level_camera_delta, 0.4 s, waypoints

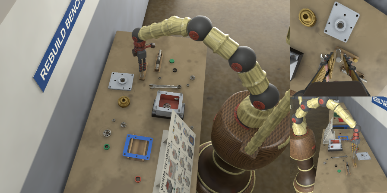R -73 1339 1072, 0 100 0, -34 0 94, 32. Base. Camera 1465, -3 85 53, 100 4 0

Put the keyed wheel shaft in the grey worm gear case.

R500500499500500500468 B500500500
